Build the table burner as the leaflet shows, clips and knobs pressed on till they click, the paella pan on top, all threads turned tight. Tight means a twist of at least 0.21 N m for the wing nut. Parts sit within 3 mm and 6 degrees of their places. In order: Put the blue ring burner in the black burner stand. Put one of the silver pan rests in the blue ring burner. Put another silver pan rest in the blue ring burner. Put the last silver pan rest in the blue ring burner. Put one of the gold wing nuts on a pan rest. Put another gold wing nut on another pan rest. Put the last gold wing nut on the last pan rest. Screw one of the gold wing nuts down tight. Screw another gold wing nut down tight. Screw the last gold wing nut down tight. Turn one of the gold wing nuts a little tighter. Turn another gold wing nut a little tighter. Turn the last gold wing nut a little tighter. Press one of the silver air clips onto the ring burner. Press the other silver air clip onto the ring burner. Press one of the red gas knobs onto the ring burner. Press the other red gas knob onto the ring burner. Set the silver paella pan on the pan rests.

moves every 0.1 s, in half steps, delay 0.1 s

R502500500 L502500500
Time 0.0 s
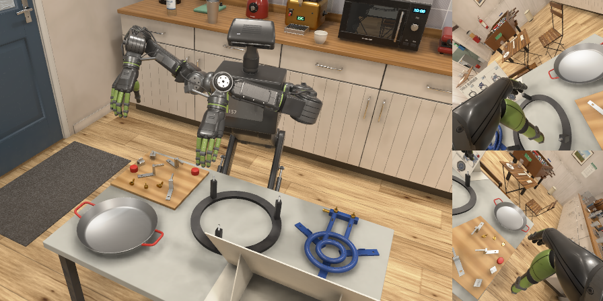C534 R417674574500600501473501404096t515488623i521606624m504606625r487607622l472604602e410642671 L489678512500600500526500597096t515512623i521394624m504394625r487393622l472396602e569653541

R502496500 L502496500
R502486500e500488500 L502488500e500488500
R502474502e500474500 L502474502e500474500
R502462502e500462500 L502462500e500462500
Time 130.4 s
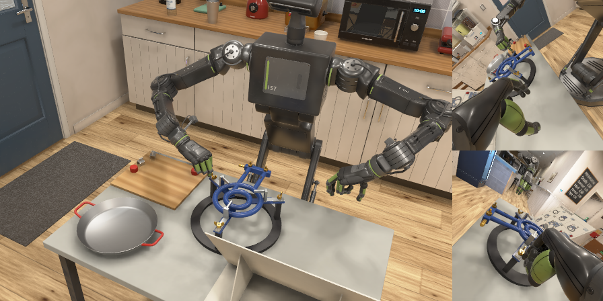C534 R490715530530594487572468438000t521544580i518548624m506543575r490540566l478539560e442676622 L599700491500600503594501465066t515494624i523413625m506413625r490460566l478461560e673650530

R507502510
R510502512
R512500511
R514500510
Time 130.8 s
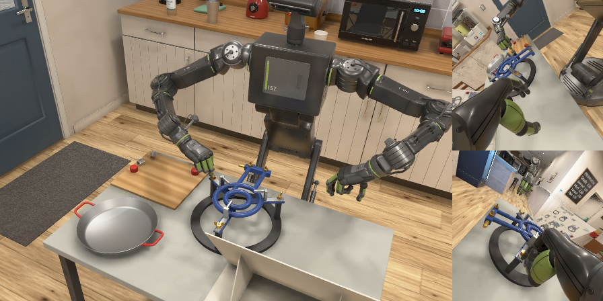C534 R491715531530594487572468438000t521544580i517548625m506543575r490540566l478539560e441675623 L599700491500600503594501465066t515494624i523413625m506413625r490460566l478461560e673650530

R514500507i499501500
R516500506
R516502502
R514502500i499504502
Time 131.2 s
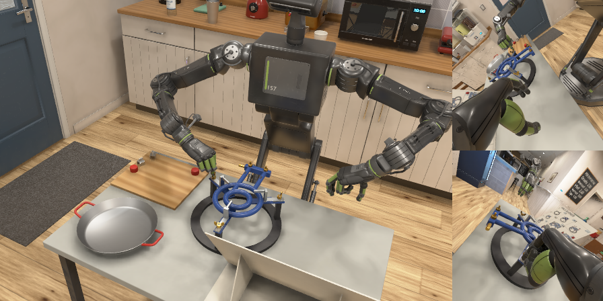C534 R493715533530594487572468438000t521544580i518545623m506543575r490540566l478539560e441675624 L599700491500600503594501465066t515494624i523413625m506413625r490460566l478461560e673650530

R515500497
R514500496i499505502
R513500494e499498491
R512500492
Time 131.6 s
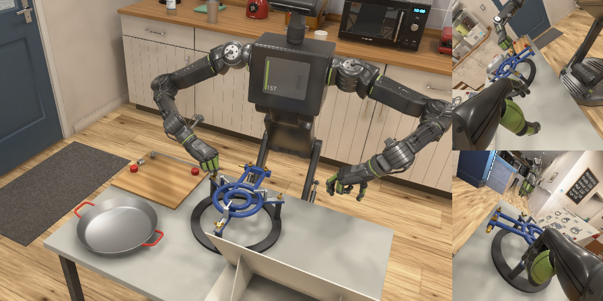C534 R495716532530594487572468438000t521544580i518544623m506543575r490540566l478539560e442676623 L599700491500600503594501465066t515494624i523413625m506413625r490460566l478461560e673650530

R510500489i498507502
R500500500
hold
Ri498507502
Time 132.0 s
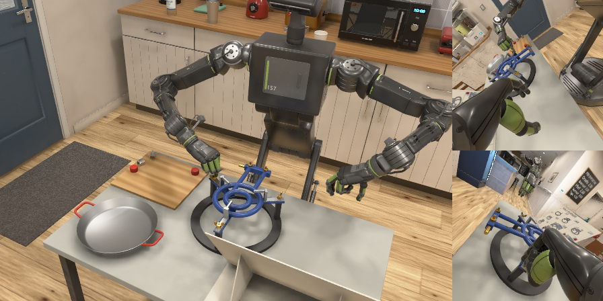C534 R496716531530594487572468438000t521543580i518543623m506543575r490540566l478539560e442676622 L599700491500600503594501465066t515494624i523413625m506413625r490460566l478461560e673650530

Ri498508502
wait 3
R503500498i498509503
R508498495
R509498492
R508498487
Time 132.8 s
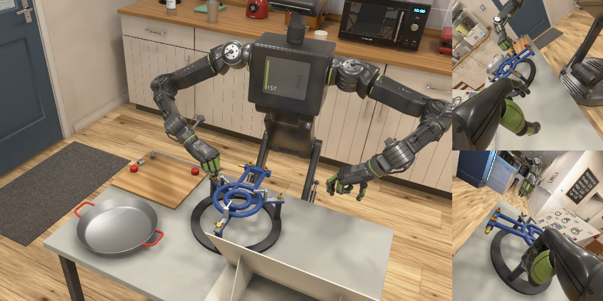C534 R496715531530594487572468438000t521544580i518544623m506543575r490540566l478539560e442676621 L599700491500600503594501465066t515494624i523413625m506413625r490460566l478461560e673650530

R507500486i498512504
R505500485i497513504
R499500484498502501500i497514504
R496500483i497515504
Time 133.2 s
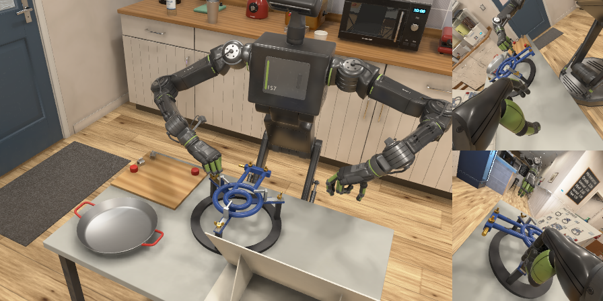C534 R498715530531594487572468438000t521544580i518544623m506543575r490540566l478539560e442677619 L599700491500600503594501465066t515494624i523413625m506413625r490460566l478461560e673650530

R501500502500500500500
Ri497515504
Ri498511503
Ri500499500
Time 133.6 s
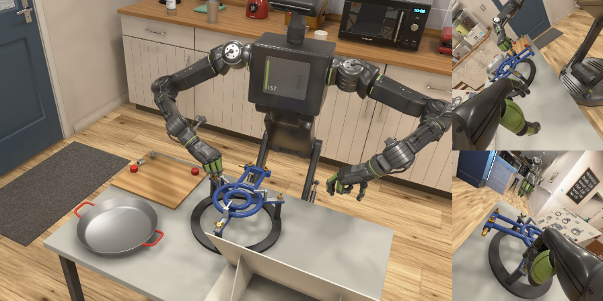C534 R498715529531594487572468438000t521544580i516554626m506543575r490540566l478539560e442677619 L599700491500600503594501465066t515494624i523413625m506413625r490460566l478461560e673650530

Ri501493498
Ri501493498
R500500500497502499500
R497498495i501497499
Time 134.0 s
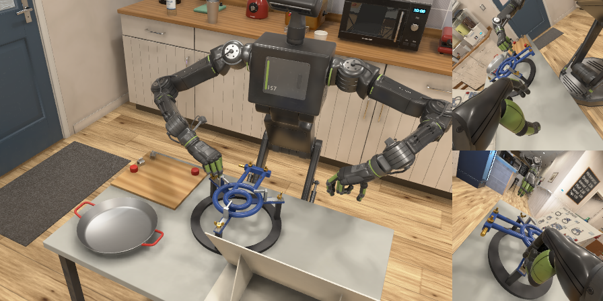C534 R498715529531594487572468438000t521544580i516553626m506543575r490540566l478539560e442677619 L599700491500600503594501465066t515494624i523413625m506413625r490460566l478461560e673650530

R493498493i501496499
R492500491
R491500489i500495499
R489500490
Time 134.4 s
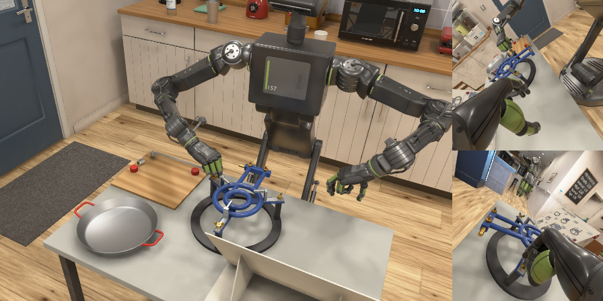C534 R497715528531594486571468438000t521544580i517553626m506543575r490540566l478539560e443677619 L599700491500600503594501465066t515494624i523413625m506413625r490460566l478461560e673650530

R487500492
R488500496i501492497
R491500497
R489500498
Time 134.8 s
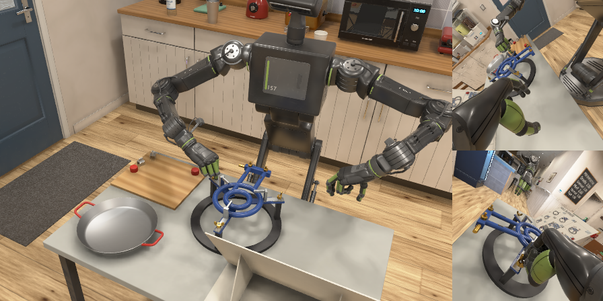C534 R495715526531594486571468438000t521544580i517546624m506543575r490540566l478539560e443678617 L599700491500600503594501465066t515494624i523413625m506413625r490460566l478461560e673650530

R488500500i500498499
R488500500i500498499
R489500502i500499500
R489500505i500501500
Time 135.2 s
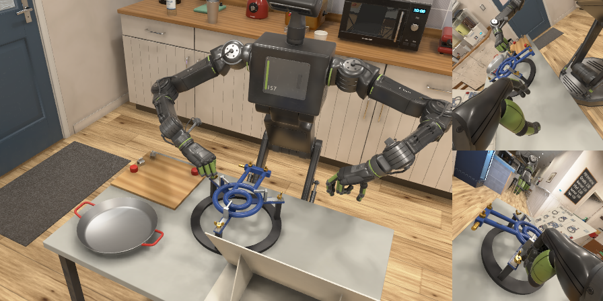C534 R493715525531594486571468438000t521543581i518544623m506543575r490540566l478539560e443677617 L599700491500600503594501465066t515494624i523413625m506413625r490460566l478461560e673650530

R490500507
R490500507
R491500508i500502501
R495500510
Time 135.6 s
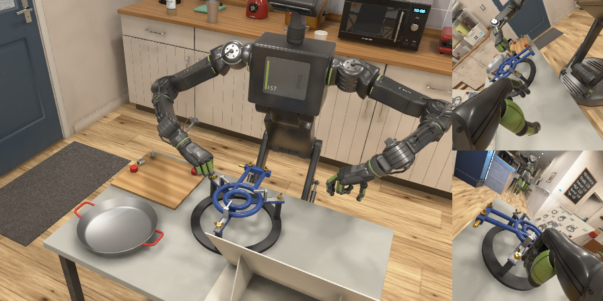C534 R491715526531594486571468438000t521543581i518544623m506543575r490540566l478539560e442677618 L599700491500600503594501465066t515494624i523413625m506413625r490460566l478461560e673650530

R498500511
R498500511i499502501
R499502513i499502501
R502500513
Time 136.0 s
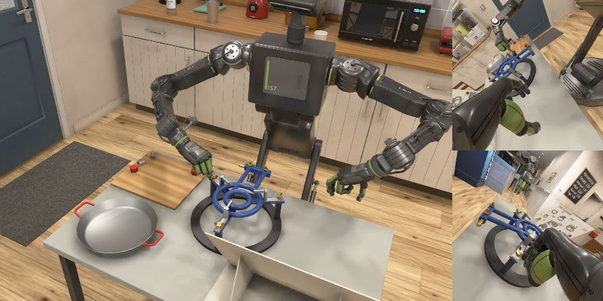C534 R490715528531594486571468438000t521544580i518546624m506543575r490540566l478539560e442676620 L599700491500600503594501465066t515494624i523413625m506413625r490460566l478461560e673650530

R503500512
R506500513500500500500
R501500502
hold
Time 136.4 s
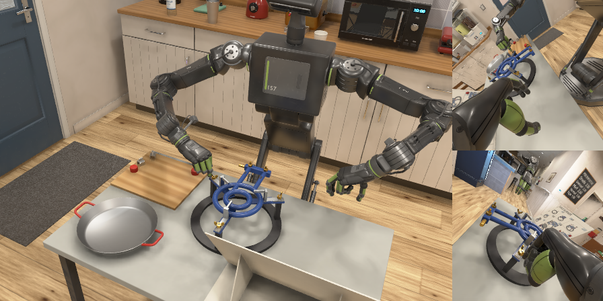C534 R489715530530594485571468438000t521544580i517550625m506543575r490540566l478539560e441675623 L599700491500600503594501465066t515494624i523413625m506413625r490460566l478461560e673650530

hold
Ri500498499
Ri500497499
hold
Ri501497499
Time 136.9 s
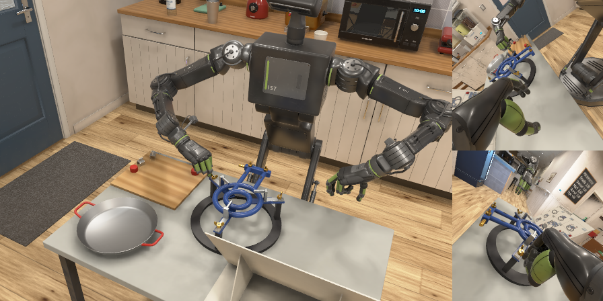C534 R489715529530594486571468438000t521544580i517548625m506543575r490540566l478539560e441675622 L599700491500600503594501465066t515494624i523413625m506413625r490460566l478461560e673650530

R502490503i500498499
R502474503
R518452498500504500500i501497499
R540434488500510500500
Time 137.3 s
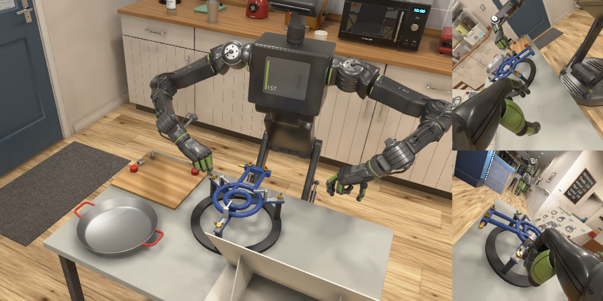C534 R490712529530594486571468438000t521544580i517547624m506543575r490540566l478539560e441675622 L599700491500600503594501465066t515494624i523413625m506413625r490460566l478461560e673650530

R572438475500518500500i500499500
R602452462500526500500i499502501
R622470456500532500500
R627482453499534498500
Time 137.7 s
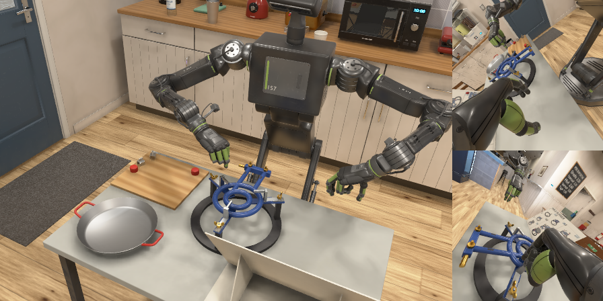C534 R504701524528594483563468429000t521544580i518546624m506543575r490540566l478539560e441674614 L599700491500600503594501465066t515494624i523413625m506413625r490460566l478461560e673650530

R627496453499534498500
R624506452499534498500
R612520456499532498500
R597534463499528498500
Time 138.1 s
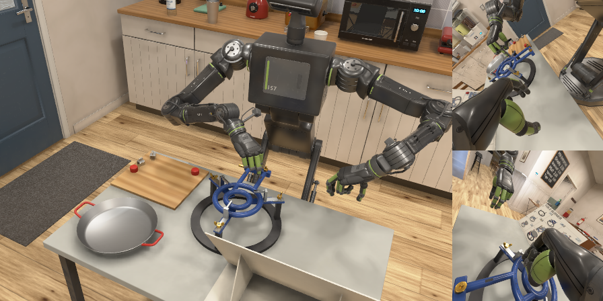C534 R534700512523594475542468415000t521544580i517547624m506543575r490540566l478539560e456687593 L599700491500600503594501465066t515494624i523413625m506413625r490460566l478461560e673650530

R566542476500520500500
R531540489
R506528498
R498512501
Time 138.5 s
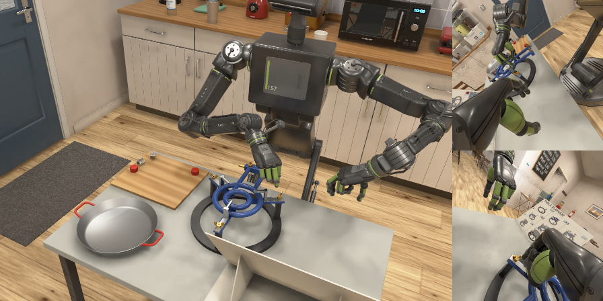C534 R546707507520594473532468411000t521544580i517547624m506543575r490540566l478539560e472697586 L599700491500600503594501465066t515494624i523413625m506413625r490460566l478461560e673650530

hold
R499502503
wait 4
R497500502
hold
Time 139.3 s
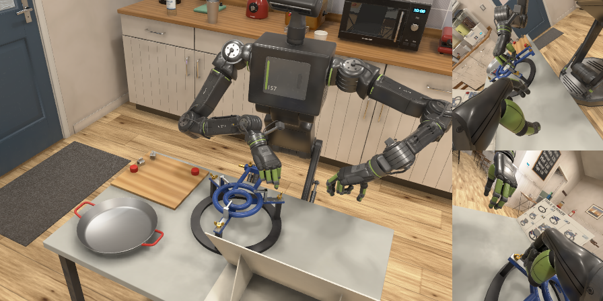C534 R546708507520594473532468411000t521544580i517547624m506543575r490540566l478539560e472698586 L599700491500600503594501465066t515494624i523413625m506413625r490460566l478461560e673650530

hold
R499512498500502500500
R498524497
R499530498
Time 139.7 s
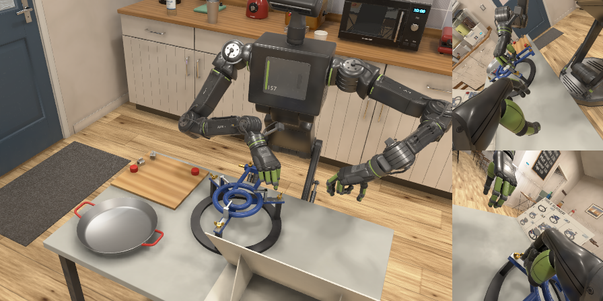C534 R545710507519594473531468411000t521544580i517547624m506543575r490540566l478539560e472698587 L599700491500600503594501465066t515494624i523413625m506413625r490460566l478461560e673650530

R501530502
R508518505
R513506508
R520500509
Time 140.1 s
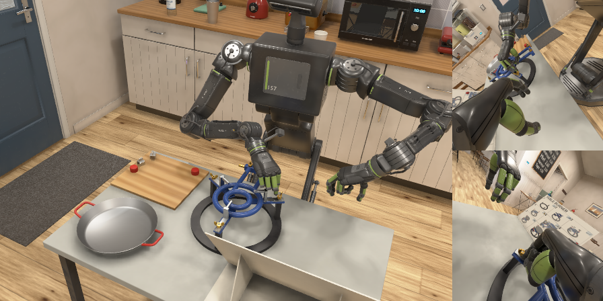C534 R546715507519594473531468411000t521544580i517547624m506543575r490540566l478539560e473700589 L599700491500600503594501465066t515494624i523413625m506413625r490460566l478461560e673650530

R522500505
R521500499
R518500495
R517500489500500500500i500502501
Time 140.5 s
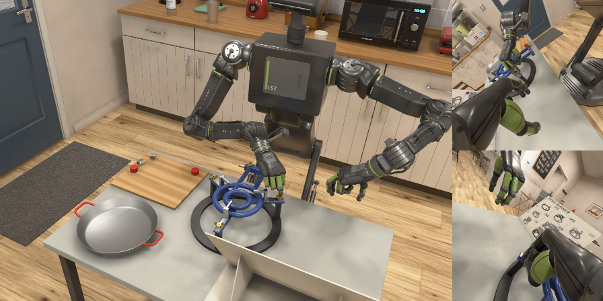C534 R551715507519594473531468410000t521544580i518546624m506543575r490540566l478539560e477701588 L599700491500600503594501465066t515494624i523413625m506413625r490460566l478461560e673650530

R512500485i499503501
R505500482i499504501
R501500483i499506502
R494498480
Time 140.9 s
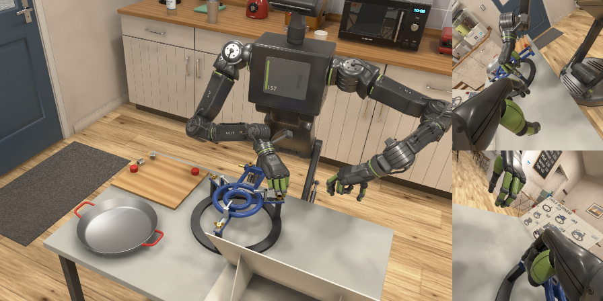C534 R553715505519594473531468410000t521544580i518544623m506543575r490540566l478539560e479701585 L599700491500600503594501465066t515494624i523413625m506413625r490460566l478461560e673650530

R488498482i499505502
R481498486i499505502
R477500491i499506502
R473500496
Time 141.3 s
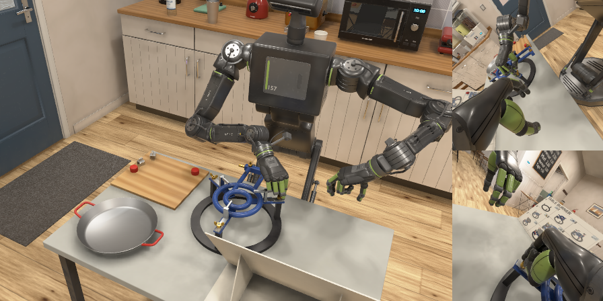C534 R551715501519594473531468411000t521544580i517548624m506543575r490540566l478539560e479700583 L599700491500600503594501465066t515494624i523413625m506413625r490460566l478461560e673650530

R473500503
R477500508
R480502513
R485502517i500499500
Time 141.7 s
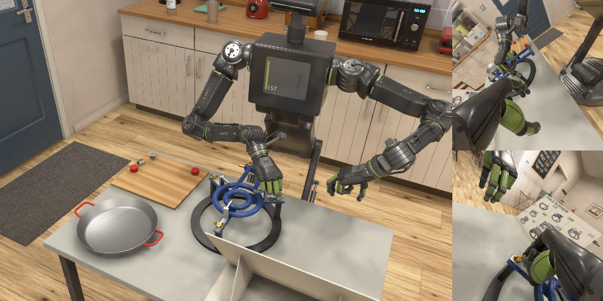C534 R547715501519594473531468411000t521544580i516554626m506543575r490540566l478539560e476699585 L599700491500600503594501465066t515494624i523413625m506413625r490460566l478461560e673650530

R491502523i501495499
R498500523i501494498
R504500521i501495499
R509500518
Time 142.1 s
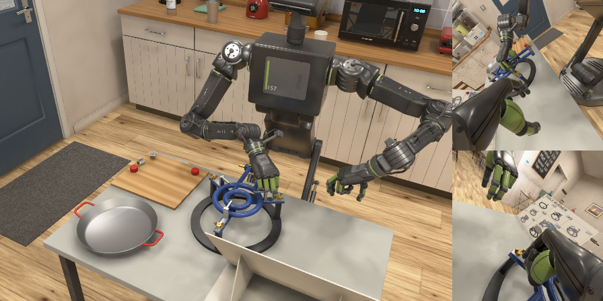C534 R545715504519594473531468410000t521544580i517550625m506543575r490540566l478539560e473699588 L599700491500600503594501465066t515494624i523413625m506413625r490460566l478461560e673650530

R513500516i500499500
R518500512
R519500507
R520500501
